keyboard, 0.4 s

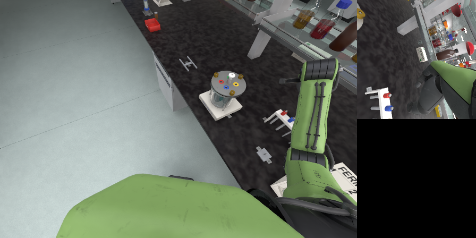R 538 455 382, 43 88 -19, 45 -3 89, 26, tips 15 18 125, 16 74 125, 6 43 74, -10 40 66. Base. Camera 1589, 0 87 49, 100 0 0

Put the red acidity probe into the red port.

> a1 w2 B 0 0 -1.1
